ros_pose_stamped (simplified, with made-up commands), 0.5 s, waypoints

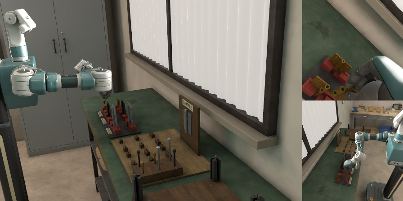R 461 175 906, 3 -2 -100, 100 9 3, 0, tips 14 40 124, 23 54 125, 6 52 126, -10 43 56, -22 42 51. Base. Camera 187 -1647 1490, 28 90 -33, 95 -31 -6
pose: {position: {x: 0.4612, y: 0.1745, z: 0.9056}, orientation: {x: 0.673, y: 0.740, z: 0.003, w: 0.018}}
gripper: {position: 0.0000}
thumb: {thumb_x: 0.0144, thumb_y: 0.0405, thumb_z: 0.1244}
index: {index_x: 0.0230, index_y: 0.0539, index_z: 0.1248}
middle: {middle_x: 0.0062, middle_y: 0.0524, middle_z: 0.1259}
ring: {ring_x: -0.0099, ring_y: 0.0432, ring_z: 0.0560}
little: {little_x: -0.0218, little_y: 0.0421, little_z: 0.0513}
base: {forward: 0.0000, left: 0.0000, turn_left: 0.000}

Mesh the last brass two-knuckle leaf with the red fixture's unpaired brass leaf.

pose: {position: {x: 0.4609, y: 0.1739, z: 0.8875}, orientation: {x: 0.673, y: 0.740, z: 0.004, w: 0.018}}
thumb: {thumb_x: 0.0124, thumb_y: 0.0555, thumb_z: 0.1194}
index: {index_x: 0.0223, index_y: 0.0487, index_z: 0.1229}
middle: {middle_x: 0.0061, middle_y: 0.0443, middle_z: 0.1215}
ring: {ring_x: -0.0100, ring_y: 0.0435, ring_z: 0.0559}
little: {little_x: -0.0212, little_y: 0.0414, little_z: 0.0521}
base: {forward: -0.0001, left: -0.0001, turn_left: 0.000}
